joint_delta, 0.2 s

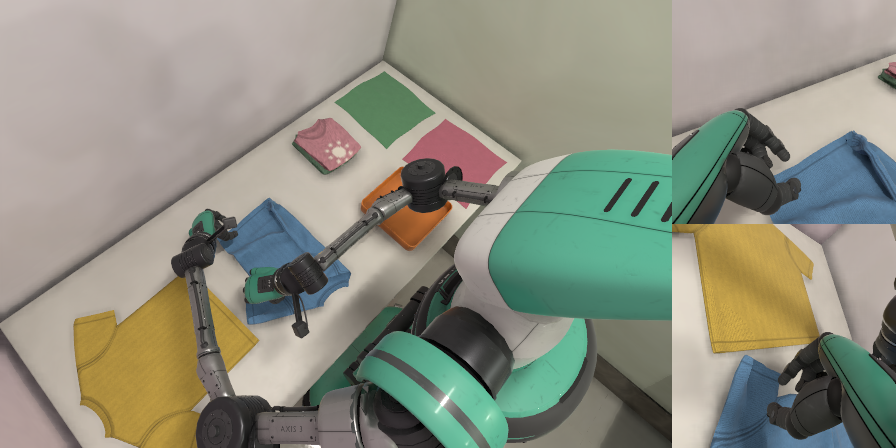R joints 63 -1 -87 90 29 -73 42, 383 201 79, 6 -15 -99, 67 74 -7, 12, tips 15 28 124, 15 66 125, 7 44 74, -10 40 66, -21 39 59. L joints 48 43 -54 79 79 -39 17, 589 142 74, -9 -53 -84, -98 17 -1, 11, tips 15 -28 124, 15 -65 126, 7 -43 74, -10 -40 66, -21 -39 60. Torso joints 277. Base. Camera 140 344 992, 26 -39 -88, -71 -69 10

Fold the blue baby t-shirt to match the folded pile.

R485503505475517575461499t500500500i500500500m500499500r500500500l500500500 L507510483510435495551499t500500500i500500500m500500500r500500500l501500499 B500500500
